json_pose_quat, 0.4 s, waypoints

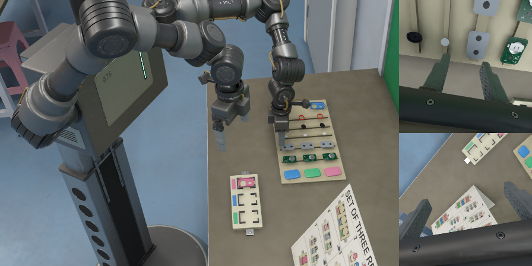R 457 8 421, 0 0 -100, 0 100 0, 110. L 410 388 51, 0 -1 -100, 45 -89 0, 46. Camera 986 -834 1349, -44 59 -68, 85 52 -11
{"right": {"position": [0.457, 0.008, 0.421], "rotation": [0.000, 0.000, -1.000, 0.000], "gripper": 0.110}, "left": {"position": [0.410, 0.388, 0.051], "rotation": [0.002, 0.973, 0.230, -0.003], "gripper": 0.046}}

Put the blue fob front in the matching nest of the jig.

{"left": {"position": [0.431, 0.541, 0.051], "rotation": [0.002, 0.980, 0.201, -0.001]}}
